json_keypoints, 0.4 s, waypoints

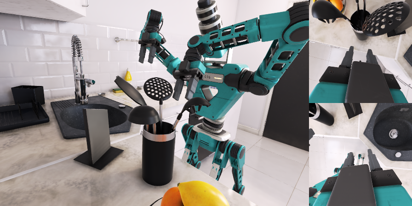R 375 -176 1245, 32 12 -94, 25 -97 -4, 44. L 443 112 1140, 54 18 -82, 6 -98 -18, 42. Camera 896 473 1279, -64 -71 -28, -75 66 3
{"right": {"points": [336.6, -190.1, 1357.7, 367.6, -144.9, 1246.3, 383.4, -206.5, 1243.9]}, "left": {"points": [378.1, 90.3, 1238.1, 444.8, 82.0, 1134.0, 441.1, 142.6, 1145.2]}}

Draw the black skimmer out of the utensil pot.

{"right": {"points": [360.7, -216.4, 1315.5, 416.4, -153.2, 1224.3, 442.9, -211.0, 1222.6]}, "left": {"points": [363.8, 76.8, 1169.8, 474.3, 76.6, 1113.7, 461.8, 136.4, 1123.1]}}
